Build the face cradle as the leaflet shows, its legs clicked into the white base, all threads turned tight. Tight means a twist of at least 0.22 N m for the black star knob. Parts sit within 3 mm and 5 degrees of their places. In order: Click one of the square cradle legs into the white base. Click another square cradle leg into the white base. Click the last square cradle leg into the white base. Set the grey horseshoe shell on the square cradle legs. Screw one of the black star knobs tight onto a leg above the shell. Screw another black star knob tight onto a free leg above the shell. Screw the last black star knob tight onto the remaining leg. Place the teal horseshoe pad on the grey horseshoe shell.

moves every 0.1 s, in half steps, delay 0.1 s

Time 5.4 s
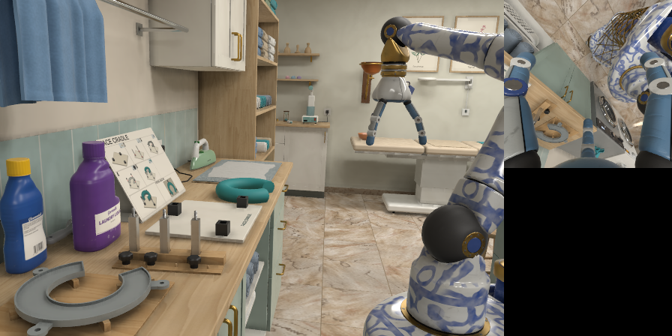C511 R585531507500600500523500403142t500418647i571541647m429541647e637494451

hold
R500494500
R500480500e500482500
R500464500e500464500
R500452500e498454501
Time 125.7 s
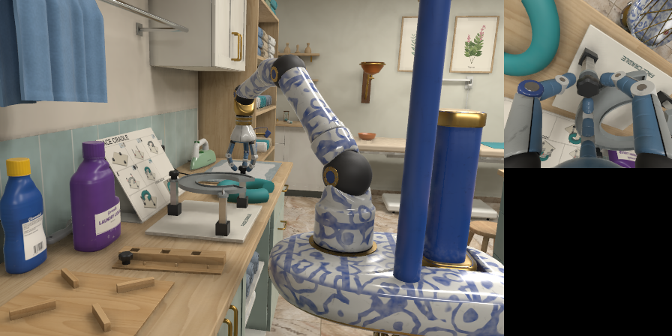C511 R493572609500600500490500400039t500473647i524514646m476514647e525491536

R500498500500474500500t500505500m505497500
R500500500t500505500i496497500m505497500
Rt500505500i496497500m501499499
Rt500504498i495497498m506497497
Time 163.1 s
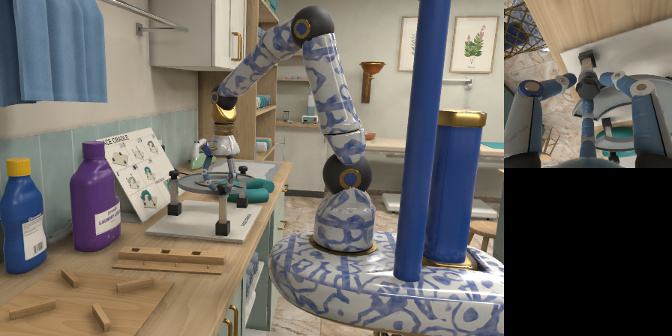C511 R481572539500600500437500578038t500473646i524513646m477513646e533468491

R500500500500380500500
R500500500500380500500
R500500500500380500500
R500500500500380500500
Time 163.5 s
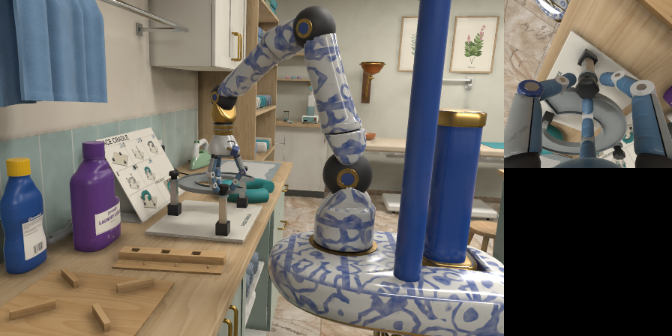C511 R481572539500600500400500501038t500473646i524513646m476513646e534468493

R500498500500382500500
R500498500502382499500
R500500500502380499500
R500500500499380498500
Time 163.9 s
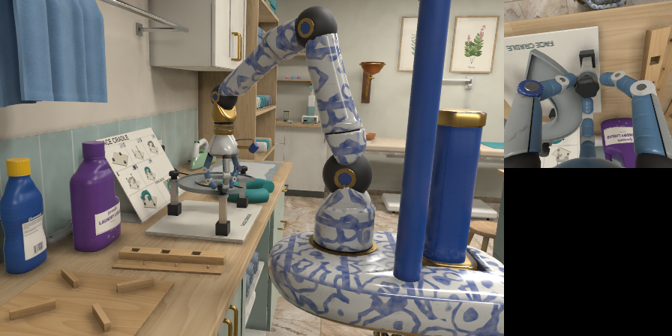C511 R480572539500600500435500424038t500473646i524513646m476513646e535468494

R500500500499382498500
R500500500500382500500
R500500500500380500500
R500500500500388500500t500502500i498499500m502499500
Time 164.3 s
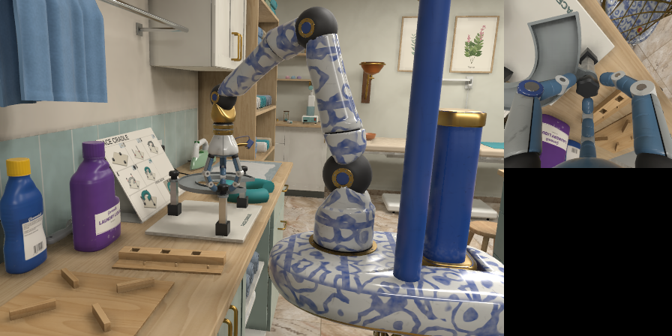C511 R480572539500600500517500402038t500473646i524513646m476513646e536468495

R500500500500430500500t500504500i496498500m504498500
R500498500500474500500t500504500i496498500
Rt500504500i496498500m504498500
Rt500499500i499500500m504498500
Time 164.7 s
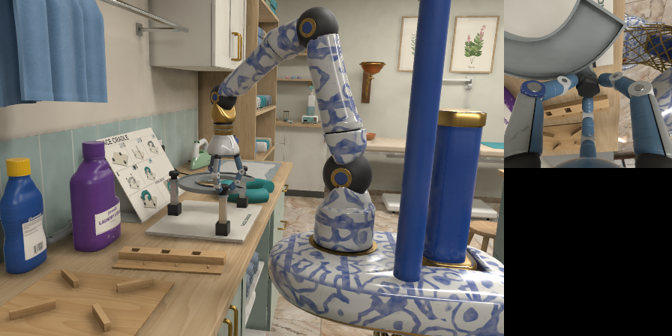C511 R480572539500600500565500424033t500476646i522512647m479512646e536468496

R500500500t500499500m504498500
Rt500503499i496498498m503499499
Rt500510497i488493495m510495495
R500500500500508500500t500510496i487492494m511494494
R500500500501550502500t500510496i485492493m513493493
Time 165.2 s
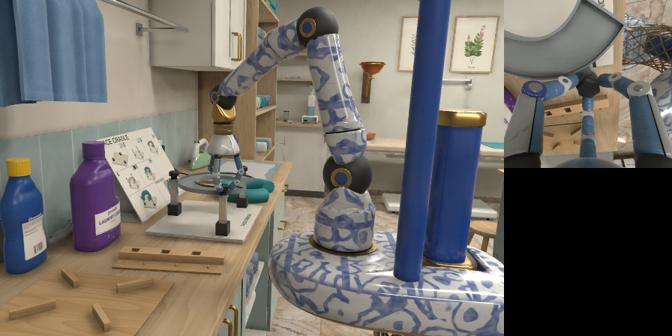C511 R480572539500600500565500424028t500477646i520512647m482510646e536468496

R500500500501594502500t500511496i485492493m513492493
R500500500500616500500t500511495i483491492m514491492
R500500500500620500500t500513494i482491491m515490491
R502500499500622500500t500515493i480490489m518490490
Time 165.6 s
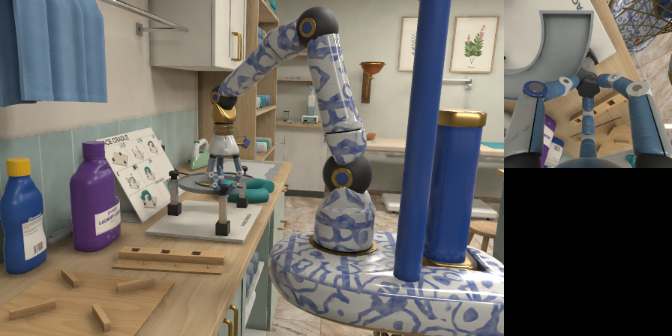C511 R480572539500600500514500401027t500478646i520511646m483510646e536468495

R502500499500622500500t500516493i479489489m518489490
R502500499498620501500e491502489
R501500497498620501500
R501500497500622500500
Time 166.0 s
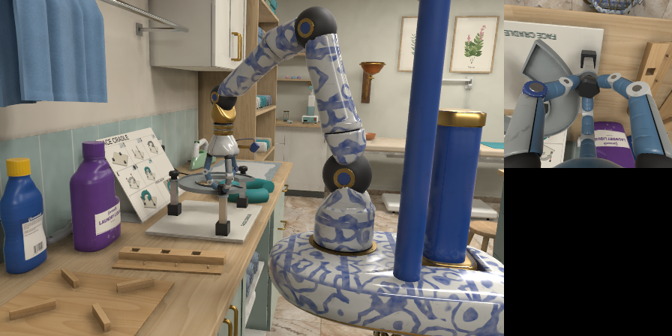C511 R480572539500600500432500427026t500478646i519511646m482510646e535468494

R501500497500622500500i481489490m520490489
R501500497500620500500
R499500498498620501500
R498500496498622501500
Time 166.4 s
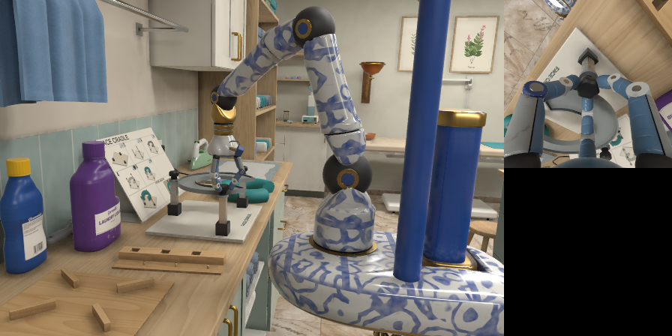C511 R481572539500600500400500507026t500478646i518511646m482510646e534468492

R498500496500622500500
R498500496500620500500
R498500496501620502500
R498500496501620502500
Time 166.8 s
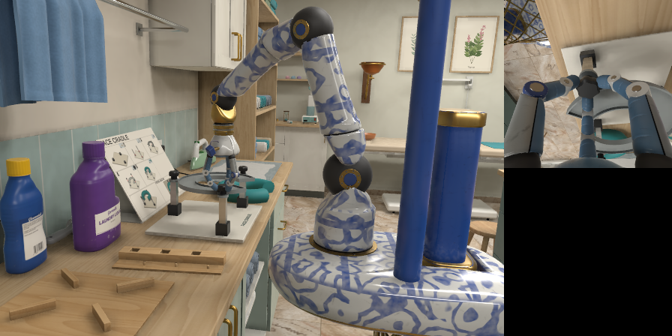C511 R481572539501600500443500582026t500479646i518512646m482510646e532468491

R498500496500620500500m520490489
R498500496500622500500
R496500497500622500500e487502484
R497500499500620500500
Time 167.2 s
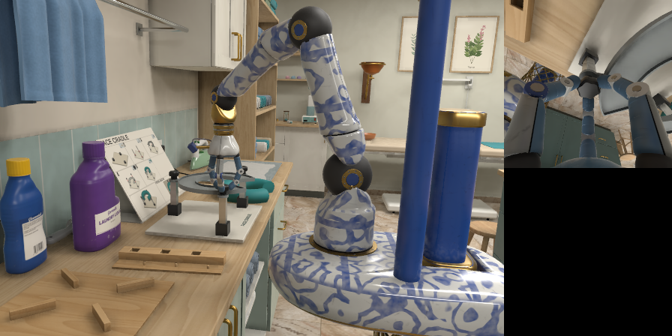C511 R481572539501600500528500596026t500479646i519512646m482511646e531469489

R497500499500620500500
R499500498501622502500
R499502498500622500500
R499502498500620500500
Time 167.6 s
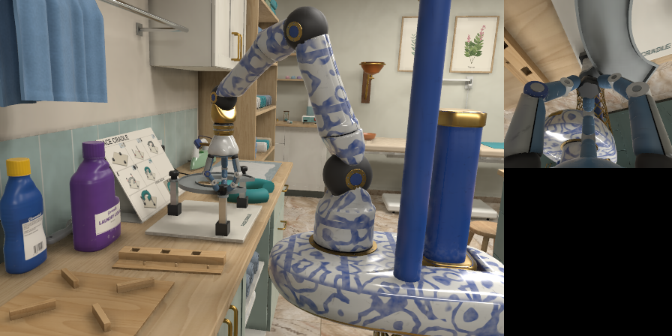C511 R481572539500600500587500549026t500479646i519512646m482511646e529469486

R499502498500612500500e477510474
R499502498500572500500
Rt500514493i479489488
hold
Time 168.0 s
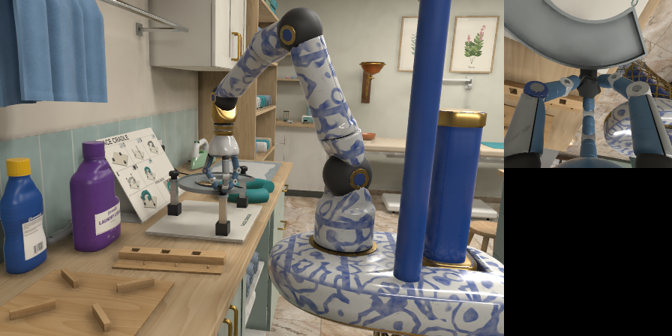C511 R480572539500600500595501468026t500479646i520511646m483511646e525471482

hold
Rt500507497i489494495m510494495
R499500498500496500500t500500501i500500501m501500500
R500500500500488500500t500499500i501500500m499501500
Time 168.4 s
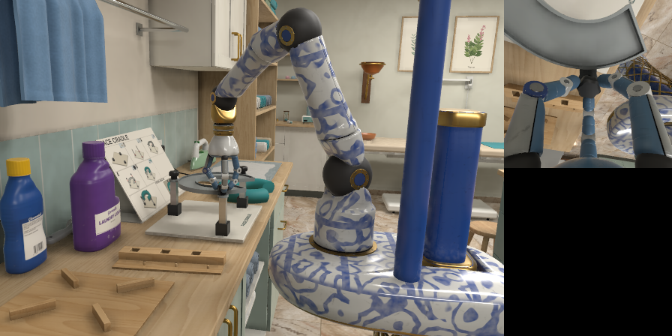C511 R480572539500600500593500464027t500479646i520512646m483511646e524471482

R500502500500476500500t500499500i501501500m499501500
R500502500500442500500t500498499i501501499m498501499
R500500500500408500500t500498500i502501500m498502500
R500498500500390500500t500497500i502500500m498502500
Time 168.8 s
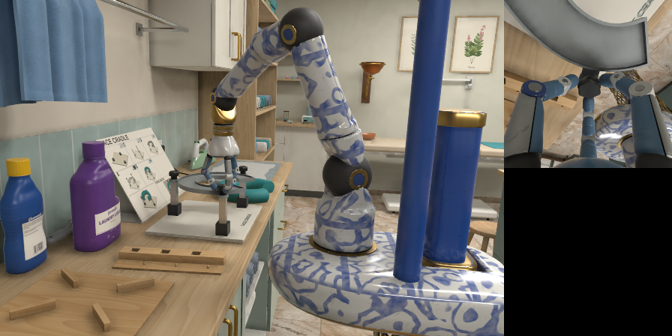C511 R480572539500600500600500494033t500476646i522514647m481512646e526470483

R500498500500388500500t500499500
R501498502500388500500t500499500m498501500
R501500502500388500500t500499501m497500501
R500500500500386500500
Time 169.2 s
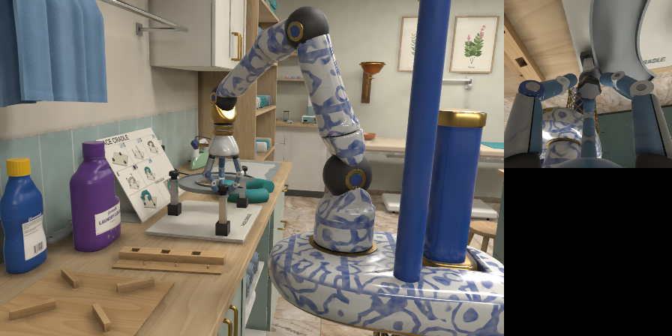C511 R481572539500600500572500570036t500474646i524514647m479514646e529469487

R500500500500386500500
R500498500500388500500t500499500
R500498500500388500500
R500500500499388498500
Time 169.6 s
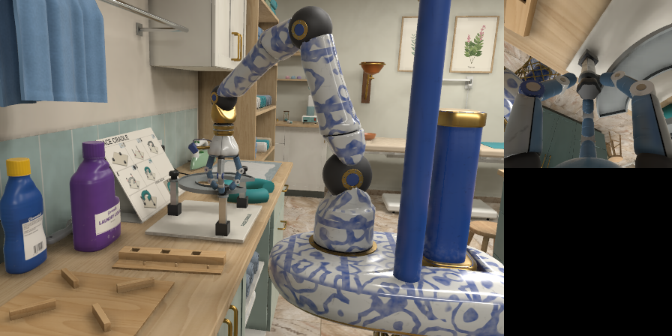C511 R480572539500600500497500600038t500473647i524514647m477514647e532469490

R500500500499388498500
R500500500500386500500
R501500502500386500500
R500500500500388500500
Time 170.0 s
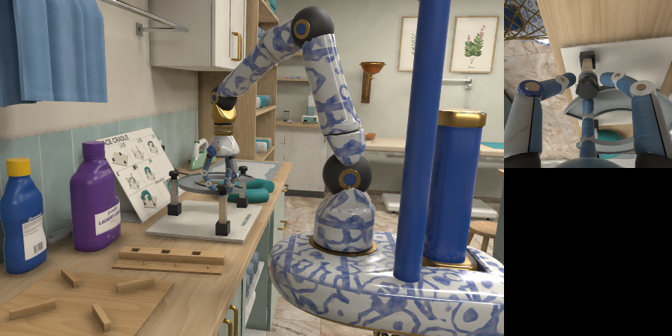C511 R481572539500600500424500565039t500473647i524514647m477514647e533468491

R500498500500388500500
R500498500500386500500
R500500500500386500500
R500500500500388500500
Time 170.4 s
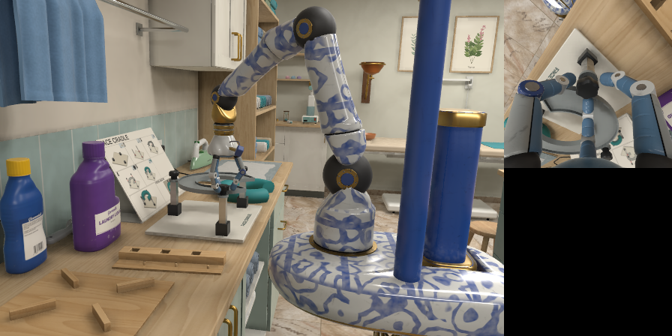C511 R480572539500600500401500487039t500473647i524514647m477514647e534468493

R500500500502396499500t500503500i497499500m503498500
R500500500502434499500t500506500i495497500m505497500
R500500500500474500500
Ri495497500m505497500
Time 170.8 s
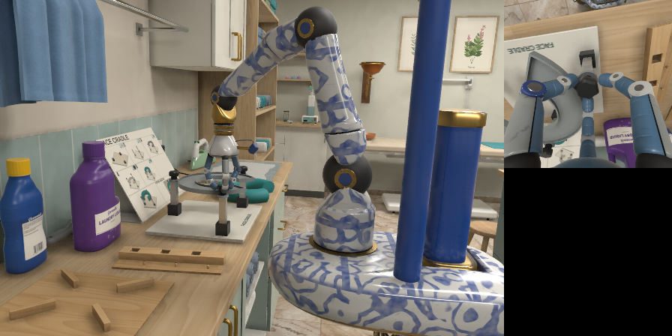C511 R481572539500600500426500433032t500476647i521512647m480512647e535468494

Rt500500499i495497500m501500500
Rt500507497i493496497m507496497
Rt500518492i481489489m521488488
Rt500524489i475486483m527485483
R500498500500508500500t500522489i476486484m525485484
R500498500500546500500
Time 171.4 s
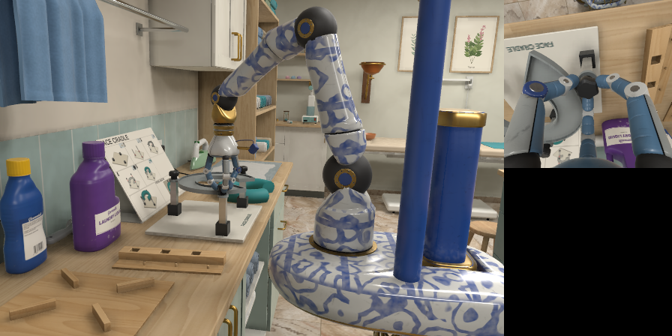C511 R481573539500600500426500433026t500478647i518510646m482511646e535468494

R500498500500584500500t500521490
R500498500500604500500t500522489i475485483m526484483
R500498500500610500500t500525487i472484480m529482480
R500498500500610500500t500527485i469482477m532480476
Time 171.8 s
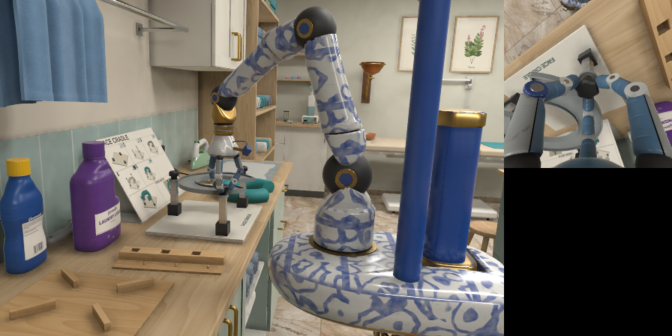C511 R480573539500600500403500478026t500478646i518510646m482511646e534468493

R499498498498608501500t500528484i468481475m533479475
R499498498498610501500
R501498497500610500500e491500489
R501498497500608500500
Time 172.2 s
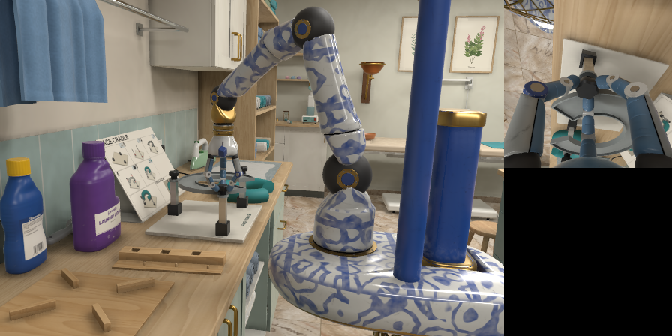C511 R480573539500600500417500555026t500479646i517510646m482511646e533468492

R501500497500608500500
R501498497500610500500
R501498497500610500500
R501500497501610502500
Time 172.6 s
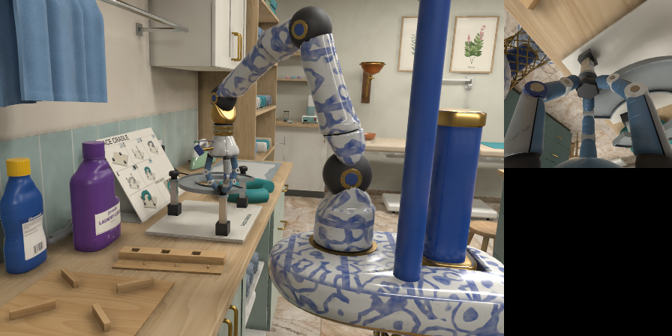C511 R481573539501600500472500596026t500479646i517510646m482511646e531468490

R500500496501608502500
R500500496498608501500
R498500496498610501500
R498500496500610500500t500527485i466481475m531477475e486504483
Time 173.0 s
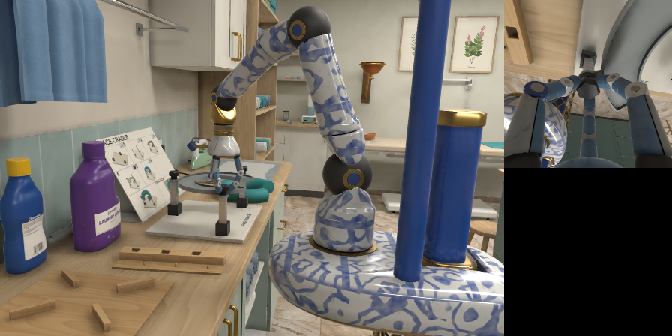C511 R481573539500600500558500582026t500479646i518510646m483512646e530469489

R498500496500610500500
R497500499500610500500i464485474m527474476
R497500499500604500500
R498500501500566500500i460489474m523471477
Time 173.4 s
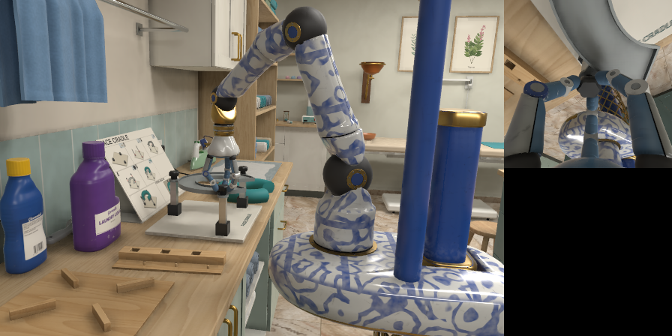C511 R481573538500600500599500515026t500479646i523506646m488515645e527470485

R499500503500526500500
Ri457493473m519468477
R500498500500502500500t501527485i458494474m520466476
hold
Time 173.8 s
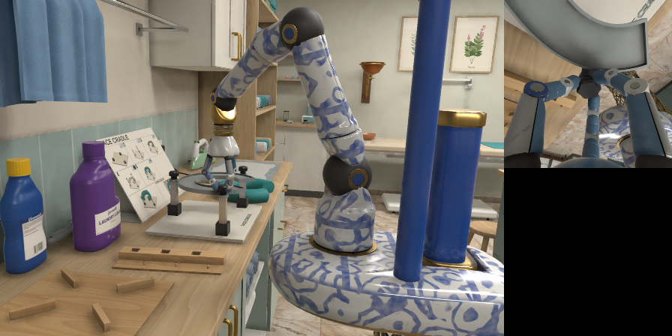C511 R481573539500600500599500486026t500479646i522504646m489517645e526470484

R499500498500506500500t501527484i459495474m520464475
R499500498500528500500
R499500498500546500500t501527485i458497475m520463475
R498500496500536500500t501527485i459499475m519461474
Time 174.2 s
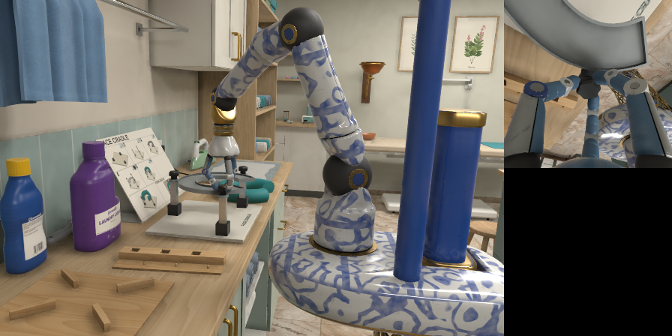C511 R481573539500600500598500479026t500479646i521503645m489517645e526470484

R498498496500516500500t501527485i459501475
Rt502527485i458502476m517458474
Rt502527485i458503476
Rt501521489i465501482m520466477
Rt500507497i488499495m508489495
Rt500499500i501500500m499500500
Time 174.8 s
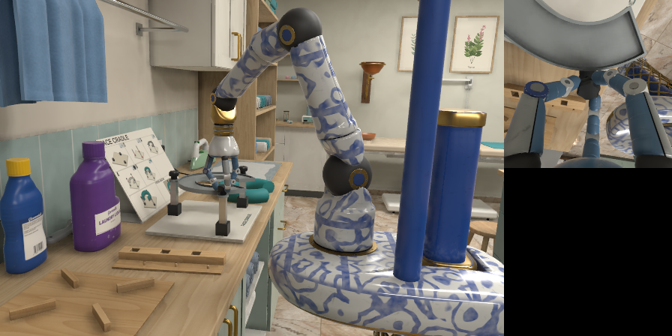C511 R481573539500600500594500465026t500480646i521502645m489518645e525471483

Rt500499500i500501500m498500500
Rt500498500i500502500m497500500
Rt500498500i500503500m497500500
Rt500494500i502506500m492501501
